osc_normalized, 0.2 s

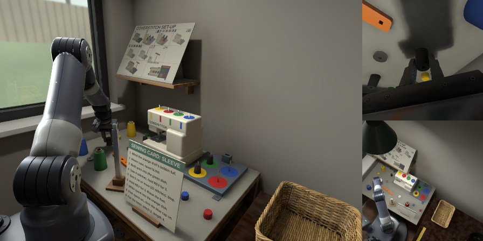R 455 406 56, 22 22 -95, -71 71 0, 27. Base. Camera -62 -491 520, 73 59 -33, 64 -77 4

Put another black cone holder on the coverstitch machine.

[0.015, -0.195, 0.119, -0.008, 0.013, -0.053, 0.59, 0.000, 0.000, 0.000]
